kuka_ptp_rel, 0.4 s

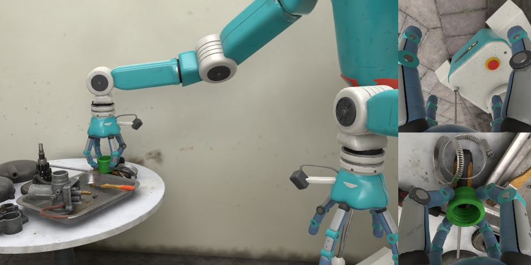R joints 20 52 21 55 46 -83 -33, 375 -701 50, 0 -1 -100, 100 1 0, 41, tips 0 -27 123, 28 0 123, 0 28 123, -27 0 122. L joints 77 10 -92 99 -124 81 20, 287 -40 67, -1 0 -100, 0 -100 0, 126, tips 0 73 123, 73 0 123, 0 -73 123, -73 0 123. Torso joints 113. Camera 831 262 396, -60 -76 -25, -78 62 0

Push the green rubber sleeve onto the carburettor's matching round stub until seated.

R: PTP_REL {A1 -1.30, A2 1.88, A3 1.34, A4 7.55, A5 1.25, A6 -6.12, A7 4.19}
R: GRIP(25.7)
